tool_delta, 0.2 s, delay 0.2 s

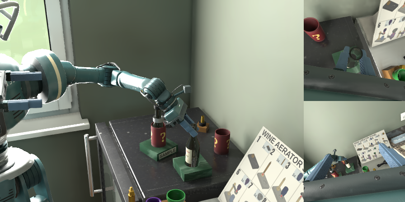R -284 380 892, 97 7 24, 22 18 -96, 110. L 139 706 1254, 67 73 -15, -23 1 -97, 25. Base. Camera 877, -1 42 91, 100 2 0

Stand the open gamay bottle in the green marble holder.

R500500500 L500500500500500500516 B500500500
